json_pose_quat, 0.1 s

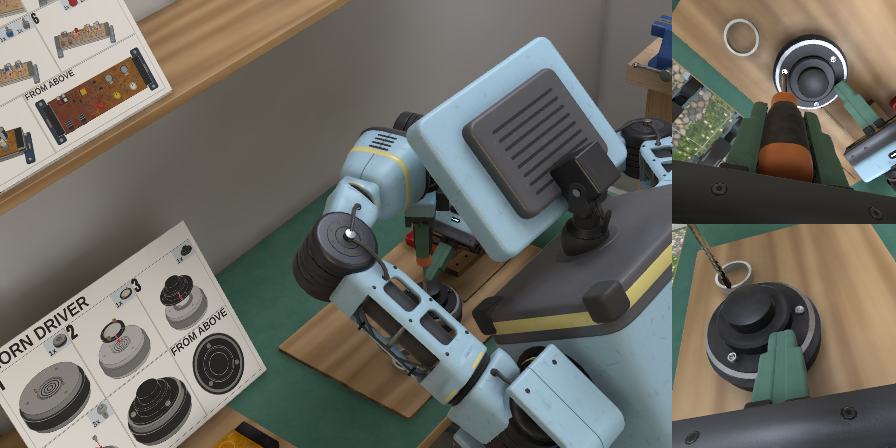R 488 -89 68, -1 84 -54, 100 1 1, 0. L 443 -11 211, -1 1 -100, 54 -84 -2, 29. Base. Camera -456 1145 1360, 55 -58 -60, -76 -64 -7
{"right": {"position": [0.488, -0.089, 0.068], "rotation": [0.340, -0.615, -0.624, -0.341], "gripper": 0.000}, "left": {"position": [0.443, -0.011, 0.211], "rotation": [0.008, -0.959, -0.284, 0.001], "gripper": 0.029}, "base": [0.000, 0.000, 0.000]}

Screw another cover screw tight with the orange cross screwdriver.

{"right": {"position": [0.487, -0.089, 0.061], "rotation": [0.338, -0.618, -0.627, -0.333]}, "left": {"position": [0.444, -0.012, 0.208], "rotation": [0.010, -0.885, -0.465, -0.001], "gripper": 0.000}}
